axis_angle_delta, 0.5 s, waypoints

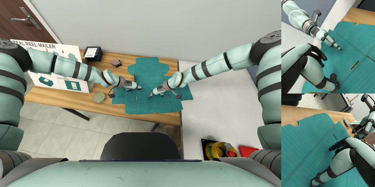R 423 -102 19, 9 1 -100, -7 100 0, 55, tips 12 -7 104, 12 85 105, 5 37 62. L 444 33 65, 20 -20 -96, -3 98 -21, 25, tips 13 -13 91, 13 -65 91, 5 -37 63. Base. Head 0 53. Camera 126 0 579, 50 0 -87, 0 -100 0

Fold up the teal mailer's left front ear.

right position: -0.3 0.0 -1.8; rotation: 0.23 0.48 -0.84 0.4; gripper: 5.5; thumb: 0.0 0.0 0.0; index: 0.0 0.0 0.0; middle: 0.0 0.0 0.0
left position: -9.4 5.6 -3.6; rotation: 0.18 0.96 -0.23 0.7; gripper: 2.5; thumb: 0.0 0.0 0.0; index: 0.0 0.0 0.0; middle: 0.0 0.0 0.0
base: 0.0 0.0 0.0
